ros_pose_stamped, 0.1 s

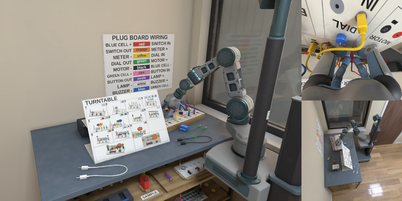R 624 107 65, 49 28 -82, 13 91 38, 17, tips 0 -18 157, 18 0 157, 0 18 157, -17 0 157. Base. Camera -468 866 610, 81 -49 -33, -51 -86 2
pose: {position: {x: 0.6236, y: 0.1072, z: 0.0652}, orientation: {x: 0.110, y: 0.949, z: 0.175, w: 0.240}}
gripper: {position: 0.0170}
thumb: {thumb_x: 0.0000, thumb_y: -0.0177, thumb_z: 0.1575}
index: {index_x: 0.0178, index_y: 0.0000, index_z: 0.1573}
middle: {middle_x: 0.0000, middle_y: 0.0183, middle_z: 0.1567}
ring: {ring_x: -0.0170, ring_y: 0.0000, ring_z: 0.1566}
base: {forward: 0.0000, left: 0.0000, turn_left: 0.000}

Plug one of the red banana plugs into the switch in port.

pose: {position: {x: 0.6238, y: 0.1077, z: 0.0628}, orientation: {x: 0.110, y: 0.949, z: 0.174, w: 0.237}}
gripper: {position: 0.0021}
index: {index_x: 0.0178, index_y: 0.0000, index_z: 0.1574}
middle: {middle_x: 0.0000, middle_y: 0.0035, middle_z: 0.1495}
ring: {ring_x: -0.0014, ring_y: 0.0000, ring_z: 0.1487}
base: {forward: -0.0001, left: 0.0000, turn_left: 0.000}
